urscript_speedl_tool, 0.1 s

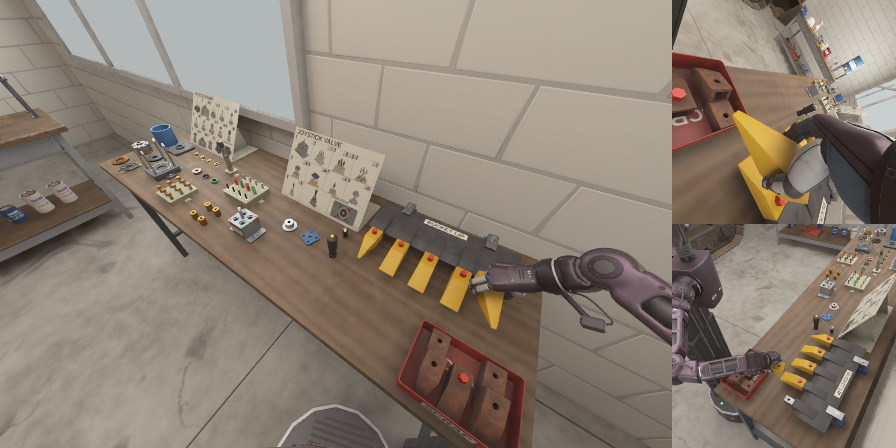R 349 481 249, 6 97 22, -96 0 27, 37, tips 15 13 105, 20 64 105, 6 63 105, -9 36 47, -18 35 43. Base. Camera 650, 0 71 70, 100 0 0

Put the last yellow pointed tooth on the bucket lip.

speedl(in_tool([0.000, 0.005, -0.001, 0.00, 0.00, 0.00]), a=5)
rq_move(185)
set_thumb([0.000, 0.000, 0.000])
set_index([0.000, 0.000, 0.000])
set_middle([0.000, 0.000, 0.000])
set_ring([0.000, 0.000, 0.000])
set_little([0.000, 0.000, 0.000])
set_base([-0.022, 0.007, -0.24])
